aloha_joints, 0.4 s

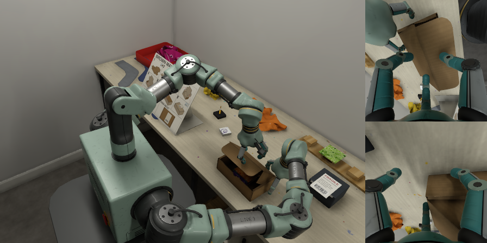R joints 79 24 -77 72 -132 98 52, 642 -116 52, 13 17 -98, -81 59 -1, 110, tips 0 -64 147, 55 31 147, -55 31 147. L joints 114 8 -110 90 -99 83 -113, 539 -26 178, 17 -4 -98, -96 -24 -16, 61, tips 0 39 147, 33 -19 146, -33 -19 146. Torso joints 332. Base. Camera -115 -545 984, 41 65 -63, 86 -51 3
[1.992, 0.137, -1.920, 1.564, -1.735, 1.449, -1.968, 0.43, 0.000, 0.039, 0.147, 0.033, -0.019, 0.146, -0.033, -0.019, 0.146, 1.372, 0.410, -1.340, 1.250, -2.307, 1.719, 0.912, 0.78, 0.000, -0.064, 0.147, 0.055, 0.031, 0.147, -0.055, 0.031, 0.147, 0.332, 0.000, 0.000, 0.000]

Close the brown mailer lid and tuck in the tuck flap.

[1.978, 0.124, -1.925, 1.567, -1.750, 1.435, -1.950, 0.43, 0.000, 0.039, 0.147, 0.033, -0.019, 0.146, -0.033, -0.020, 0.146, 1.374, 0.410, -1.340, 1.252, -2.306, 1.721, 0.913, 0.78, 0.000, -0.064, 0.146, 0.055, 0.031, 0.147, -0.055, 0.031, 0.147, 0.332, 0.000, 0.000, 0.000]
